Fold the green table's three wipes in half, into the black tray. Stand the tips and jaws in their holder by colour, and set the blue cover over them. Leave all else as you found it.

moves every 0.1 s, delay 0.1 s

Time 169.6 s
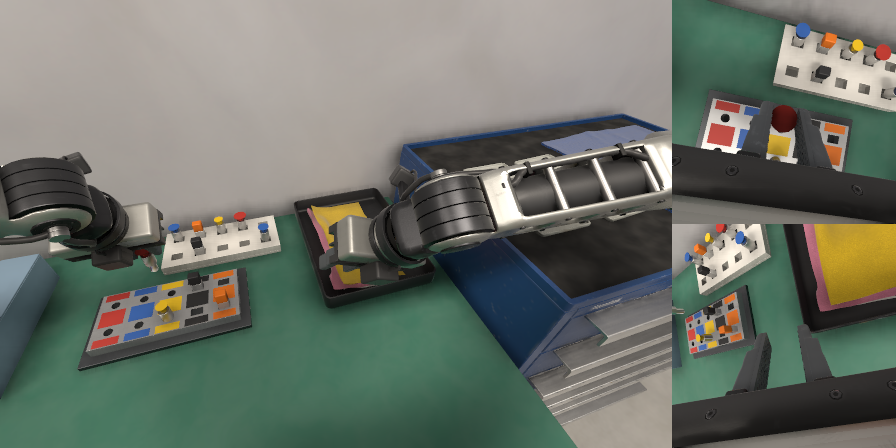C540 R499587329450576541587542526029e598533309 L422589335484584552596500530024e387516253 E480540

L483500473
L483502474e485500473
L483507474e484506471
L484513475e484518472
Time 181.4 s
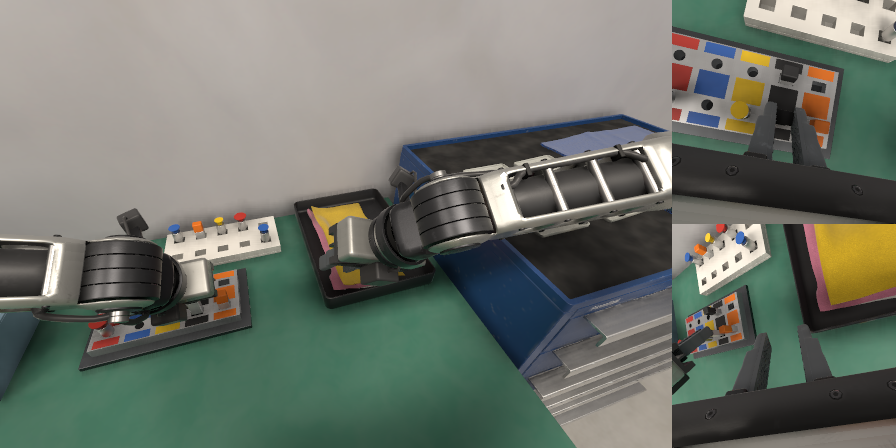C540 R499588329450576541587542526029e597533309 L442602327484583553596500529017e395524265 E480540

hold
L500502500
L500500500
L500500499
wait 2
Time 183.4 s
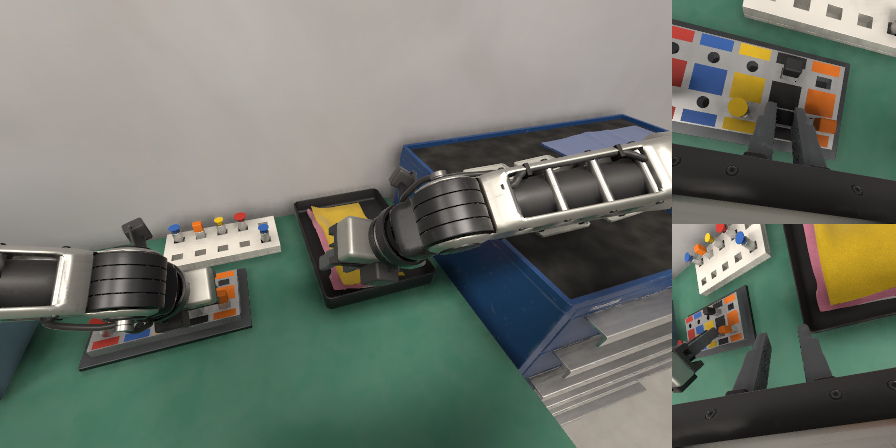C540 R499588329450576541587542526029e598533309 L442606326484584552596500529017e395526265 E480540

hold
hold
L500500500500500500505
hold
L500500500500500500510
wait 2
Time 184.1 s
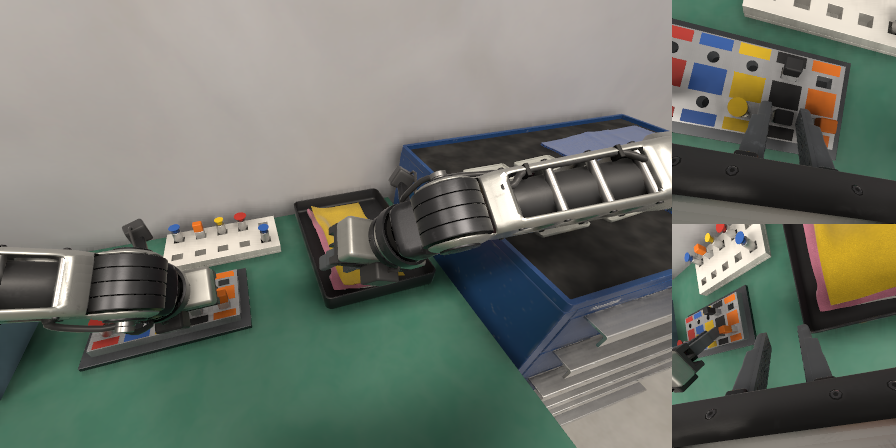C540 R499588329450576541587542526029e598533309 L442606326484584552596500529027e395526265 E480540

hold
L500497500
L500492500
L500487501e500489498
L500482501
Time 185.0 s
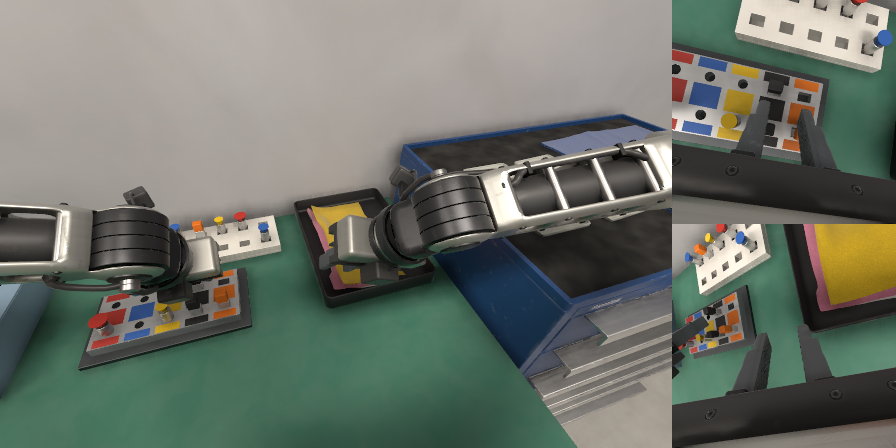C540 R499587329450576541587542526029e598533309 L446596335484584552596500529030e400521269 E480540

L517498537
R500500500 L517499535e527504519
L516501534500500500503e528505518
L515501534
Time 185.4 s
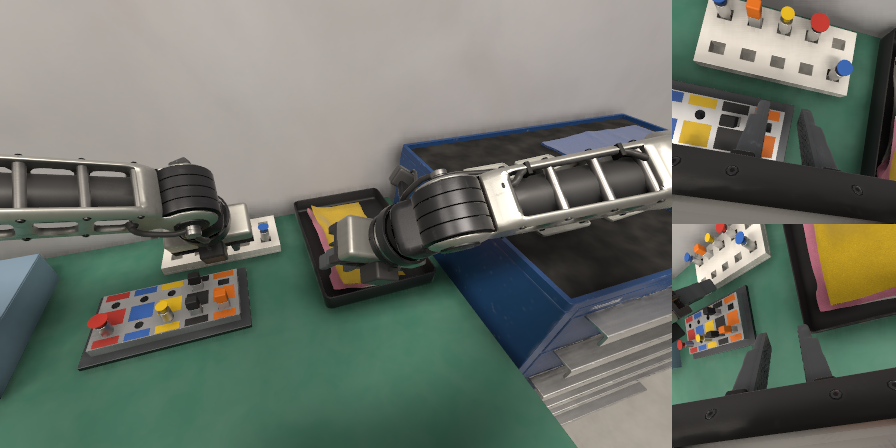C540 R499587329450576541587542526029e598533309 L453596350484584552596500529033e412523277 E480540

L515502534
L516503534
L515504531
L512506527
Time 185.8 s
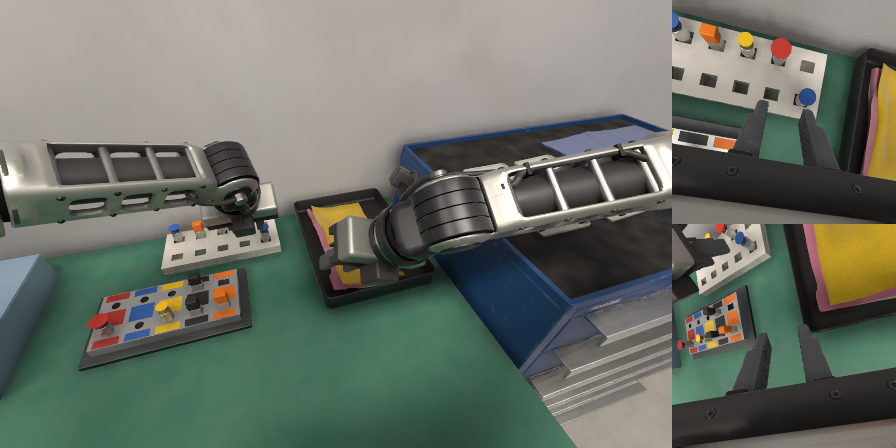C540 R499588329451576541587542526029e597533309 L459597365484584551596500529033e425529283 E480540

L509507521
L506506514
L503504507
hold
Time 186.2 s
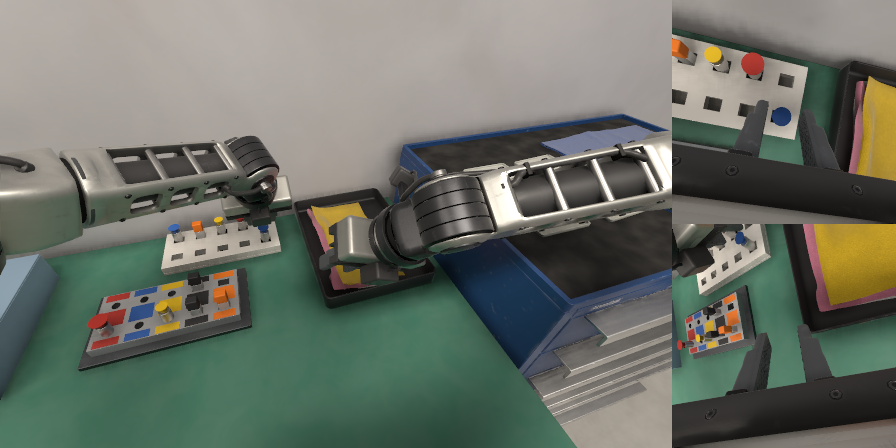C540 R499588329450576541587542526029e597533309 L462600371484584552596500529033e432533285 E480540

L500500501
hold
hold
L500503500
L499507500
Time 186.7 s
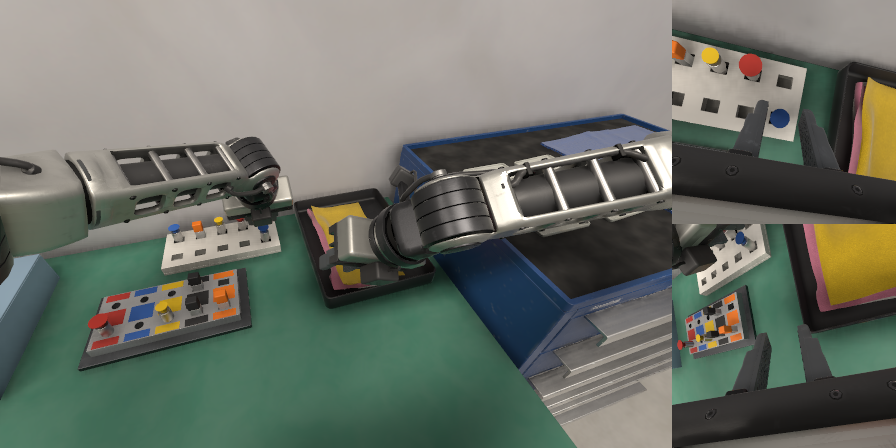C540 R499588329450576541587542526029e598533309 L462600372484584552596500529033e433534286 E480540

L499511500
L500513500
L500512500
L499509500
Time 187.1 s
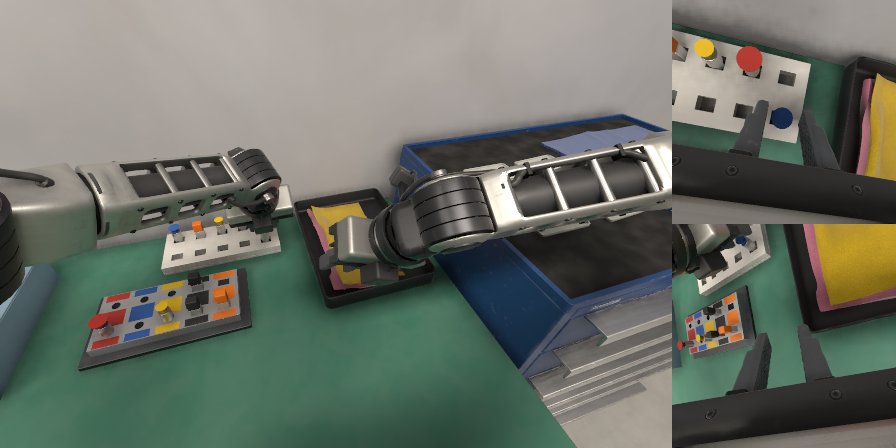C540 R499588329450576541587542526029e598533309 L462605372484584552596500529033e434537286 E480540

L499505500
hold
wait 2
L501500500500500500467
hold
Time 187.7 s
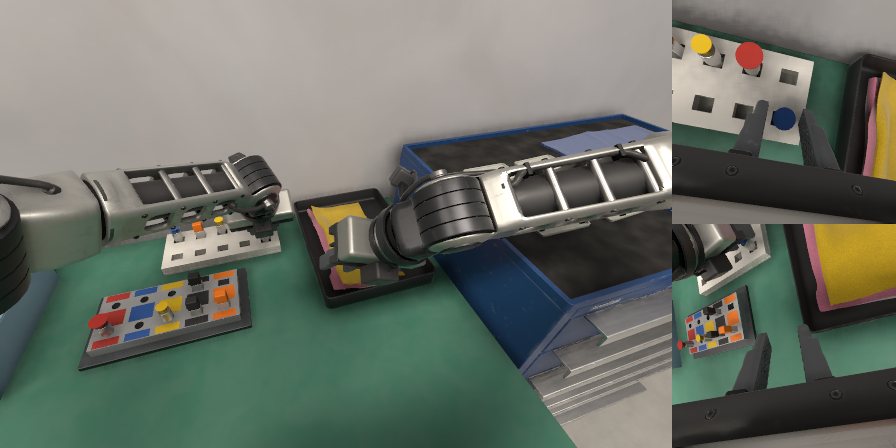C540 R499588329450576541587542526029e598533309 L462606372484584552596500529033e434538286 E480540

hold
hold
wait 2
L500496500
L500491500
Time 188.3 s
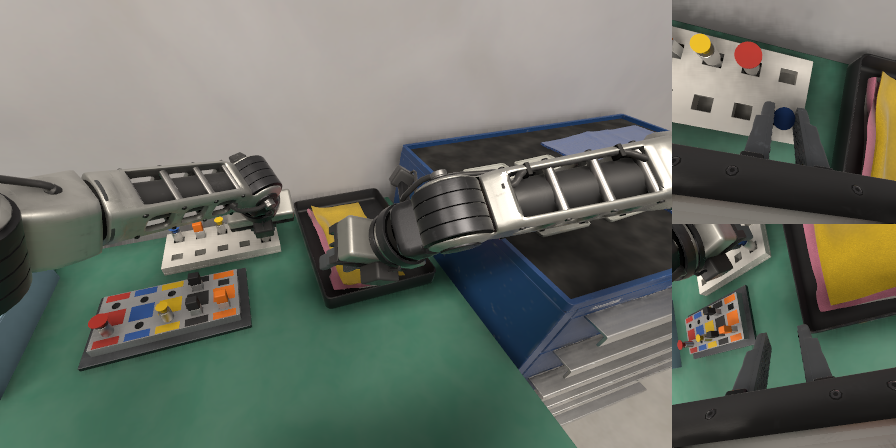C540 R499588329450576541587542526029e598533309 L462606372484584552596500529021e434538286 E480540

L500484500
L499479500
L498475500
L498475497
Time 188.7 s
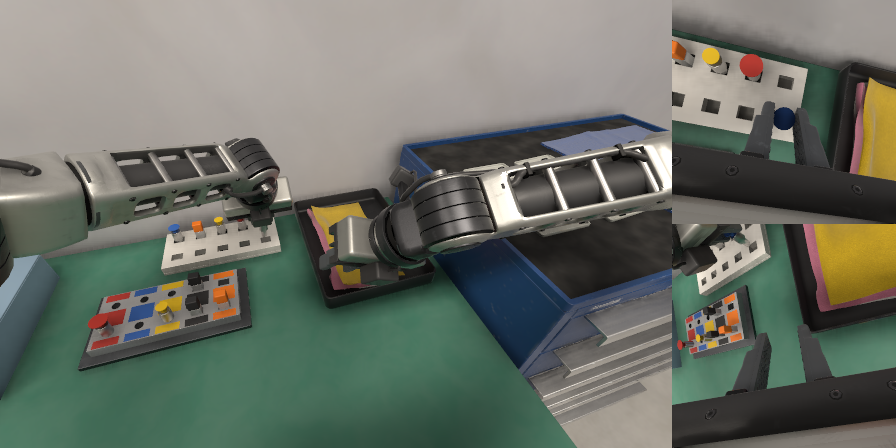C540 R499588329450576541587542526029e598533309 L462599372484584552596500529021e433534285 E480540

L492477489
L486481482
L483489480
L483497479
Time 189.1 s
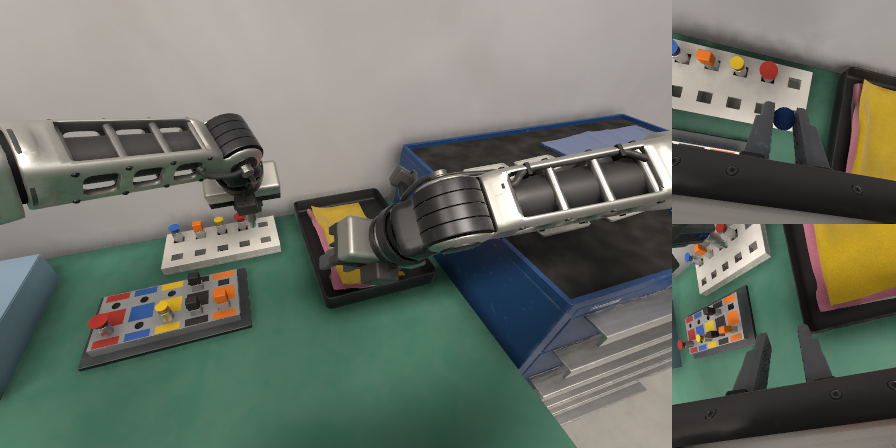C540 R499588329450576541587542526029e598533309 L458590366484584552596500529021e425527283 E480540

L482501478e475489488
L482500478
L482500477
L481501476
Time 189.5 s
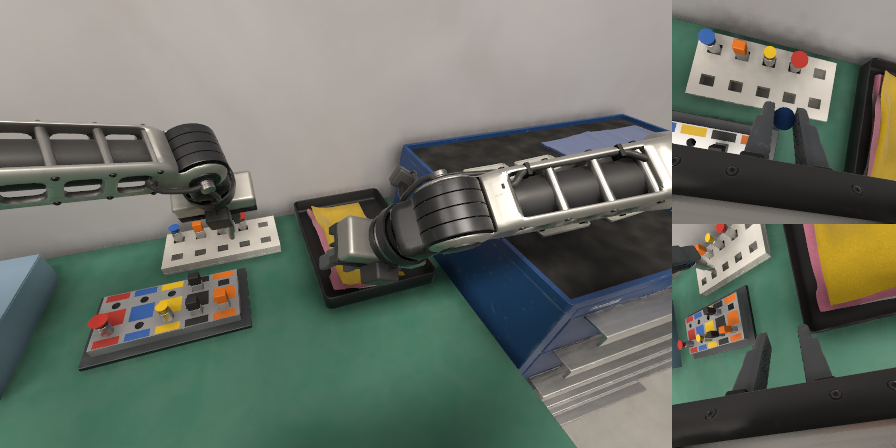C540 R499588329450576541587542526029e598533309 L450589357484584552596500529021e414522278 E480540

L480500476
L480500476
L480500476
L480500475
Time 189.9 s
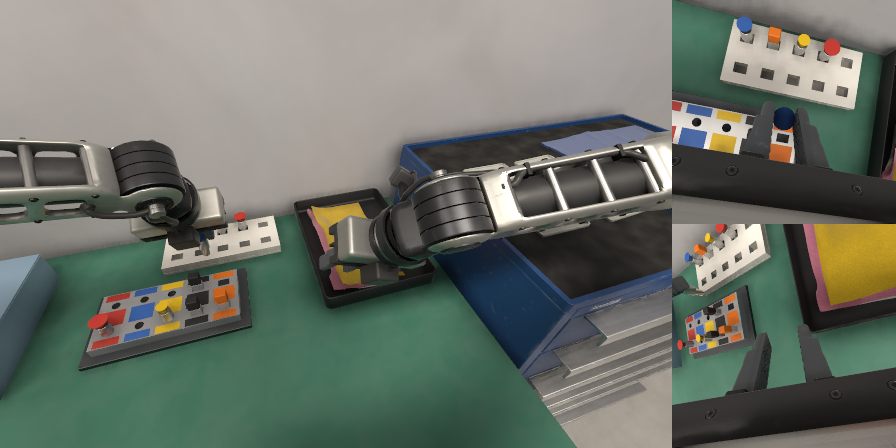C540 R499588329450576541587542526029e598533309 L440589345484584552596500529021e400520269 E480540

L480500475e479494479
L480500476e481494479
L481500476
L481500476
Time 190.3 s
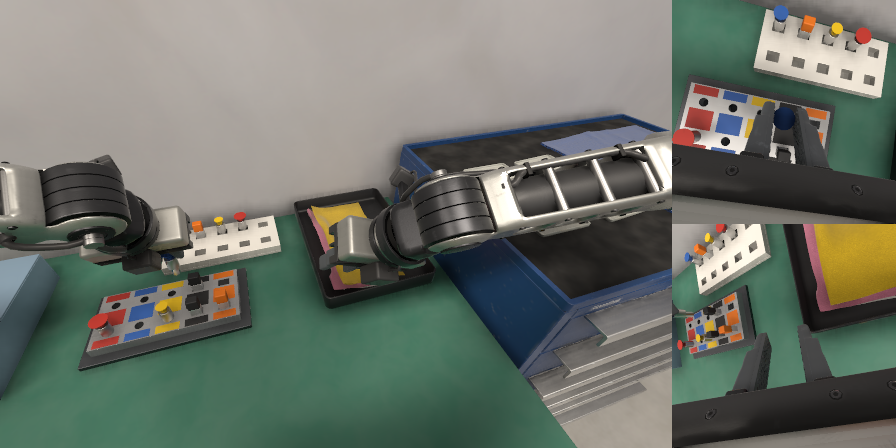C540 R499588329450576541587542526029e598533309 L432589334484584552596500529021e391518259 E480540

L480501477
L481504477
L482509477
L483514479e487504479
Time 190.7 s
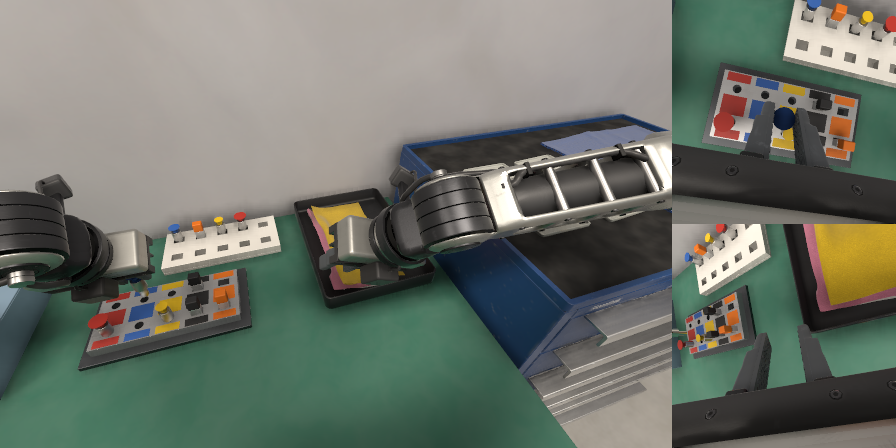C540 R499588329450576541587542526029e598533309 L423591324484584552596500529021e383519248 E480540

L489517487
L496517495
L500515499
L500511500
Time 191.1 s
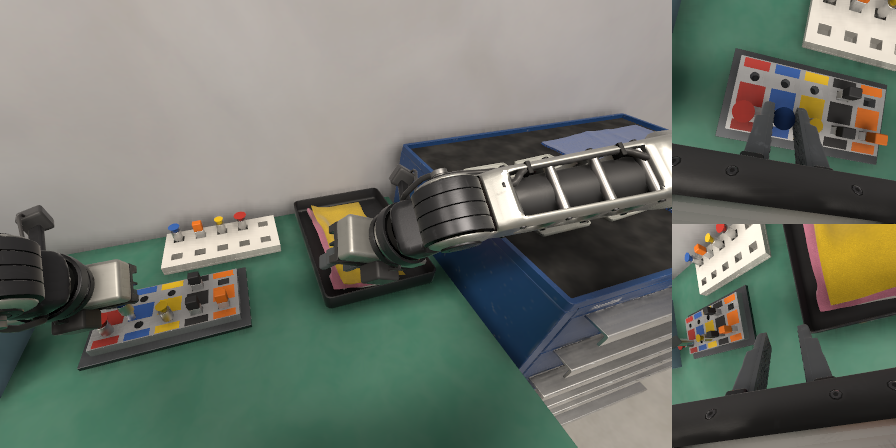C540 R499587329450576541587542526029e598533309 L421597320484584552596500529021e382521246 E480540

L500505500
hold
hold
L500501500
L500502500
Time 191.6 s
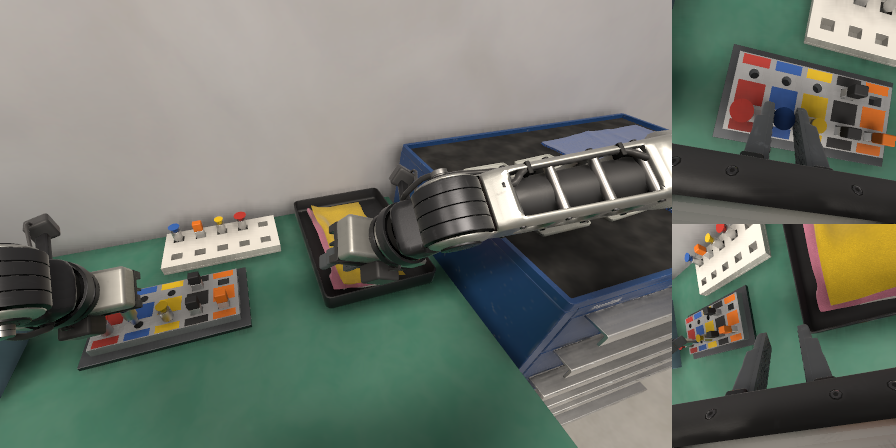C540 R499587329450576541587542526029e598533309 L421599320484584552596500529021e382523246 E480540

L500503500
L500503500
L500504500
L500504500
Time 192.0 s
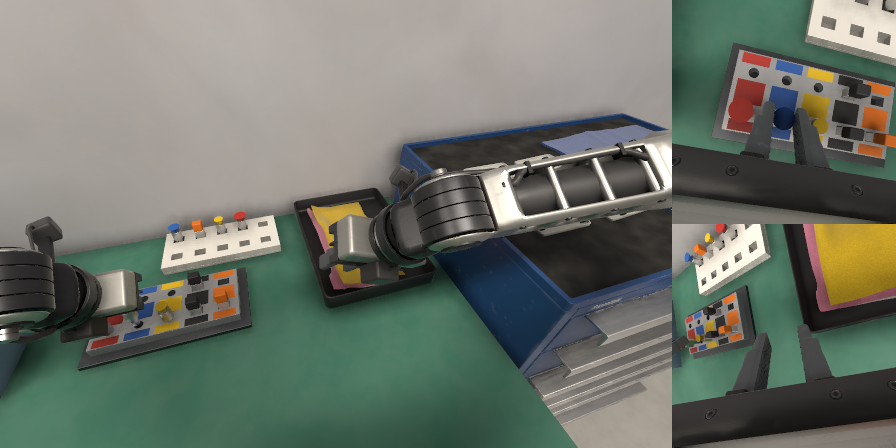C540 R499587329450576541587542526029e598533309 L421601320484584552596500529021e382524247 E480540

L500504500
L500504500
hold
hold
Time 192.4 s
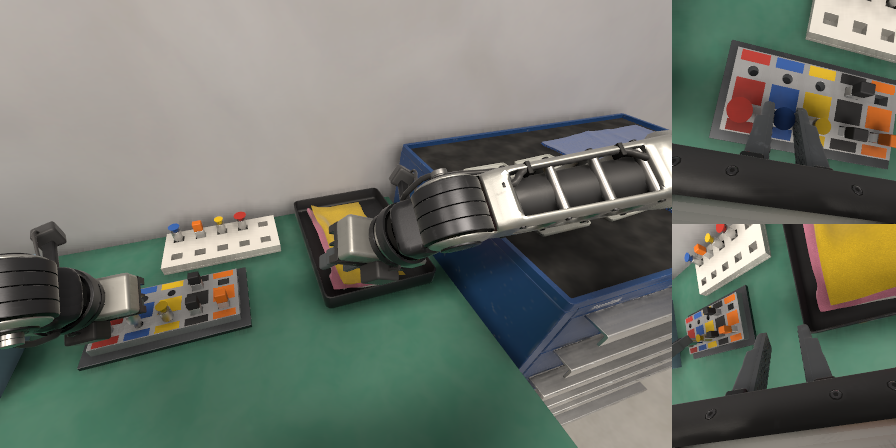C540 R499587329450576541587542526029e598533309 L421602320484584552596500529021e382525247 E480540

hold
L500502500
L500504500
L500505500
L500504500
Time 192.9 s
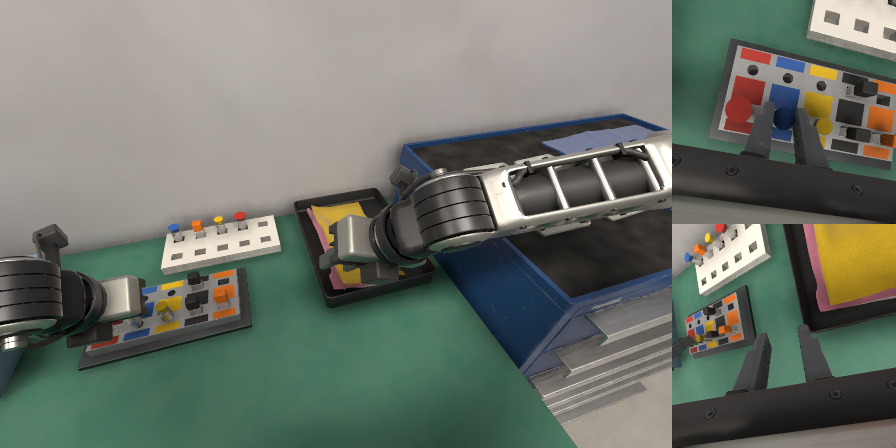C540 R499587329450576541587542526029e598533309 L421604320484584552596500529021e382526248 E480540

L500504500
L500504500
L500503500
hold
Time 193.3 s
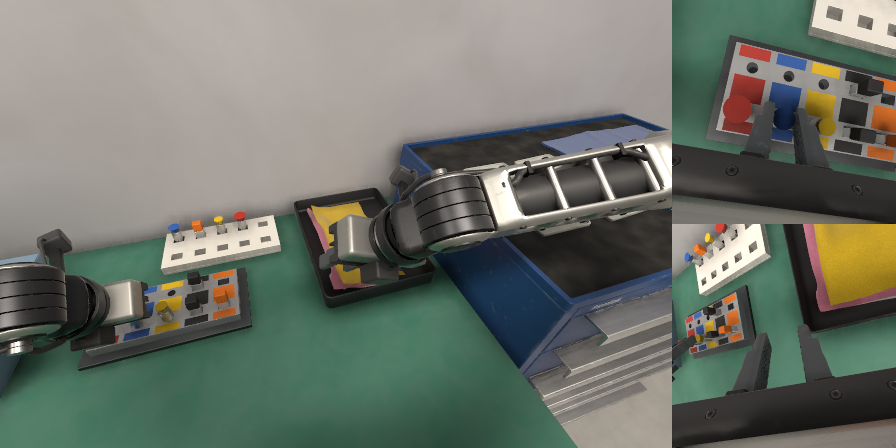C540 R499587329450576541587542526029e598533309 L421605320484584552596500529021e382527248 E480540

hold
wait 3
L500499500500500500510
hold
hold
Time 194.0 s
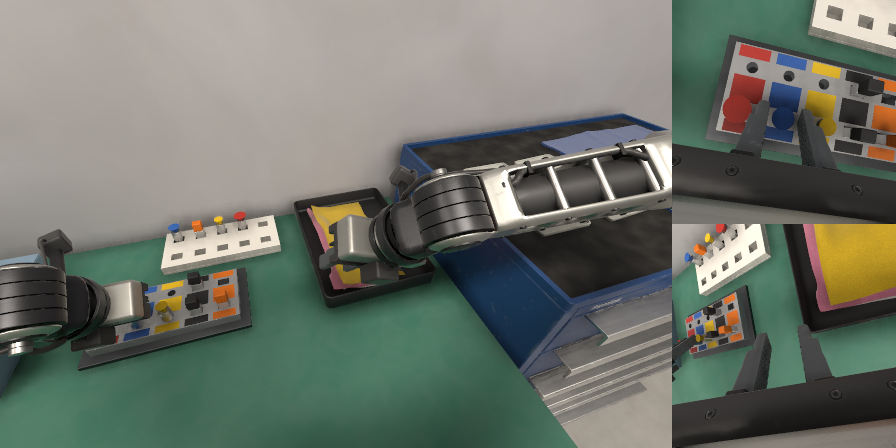C540 R499587329450576541587542526029e598533309 L421605320484584552596500529031e382527248 E480540

hold
L500497500
L500492500
L500487500
L500483501e500488497
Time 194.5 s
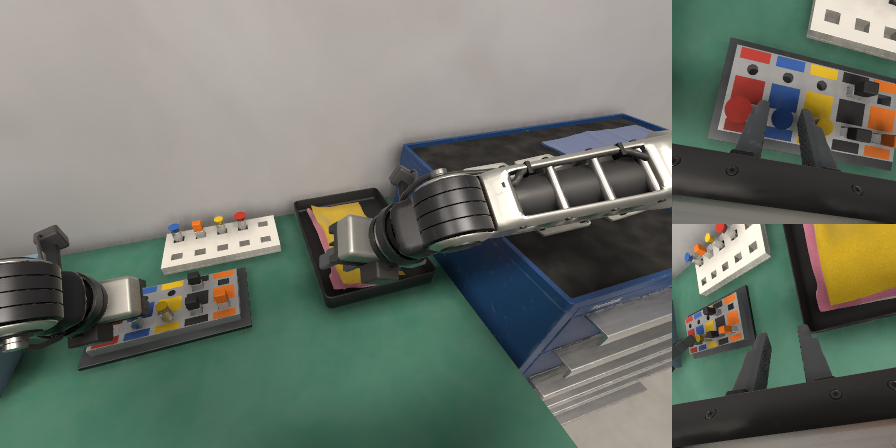C540 R499587329450576541587542526029e598533309 L421602320484584552596500529031e382525247 E480540

L499483510e504488504
L498486526e508491512
L497491537e513495520
L497495541e515499523
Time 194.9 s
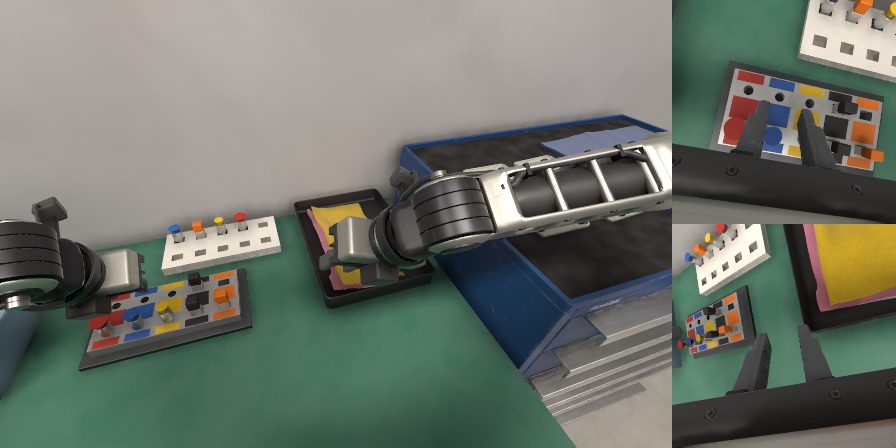C540 R499588329450576541587542526029e598533309 L420597328484584552596500529031e383522249 E480540

L497497541e516501523
L497499540e517504523
L497500539e517507522
L497502538e518507521
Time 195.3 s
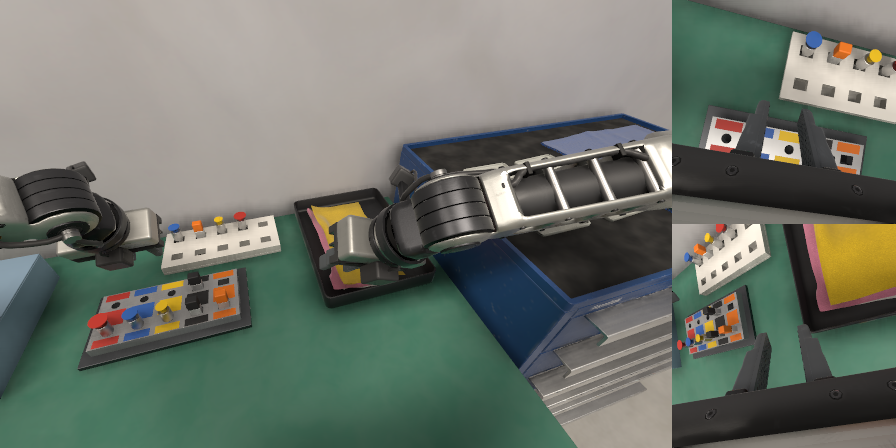C540 R499587329450576541587542526029e598533309 L418596348484584552596500529031e392523262 E480540

L497503537
L497502537
L497504535
L497507531
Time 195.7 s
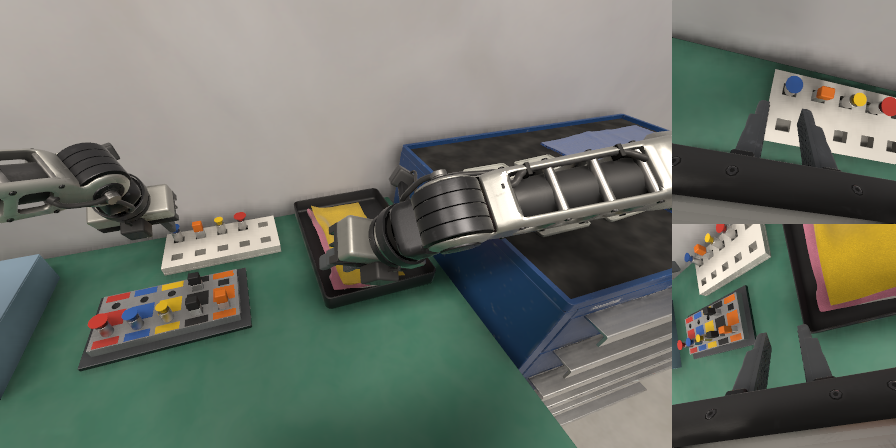C540 R499588329450576541587542526029e598533309 L417597362484584552596500529031e399526269 E480540

L498507523
L498506514
L499504508
hold
